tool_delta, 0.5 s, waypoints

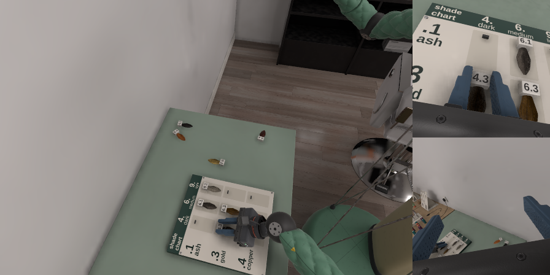R 212 338 1072, -82 10 -56, -55 14 82, 110. L 43 878 326, -81 55 22, 26 0 97, 25. Base. Camera 916, -1 78 63, 100 1 0

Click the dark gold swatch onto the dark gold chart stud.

R501498497500500500500 L503500498500500500515 B500500500
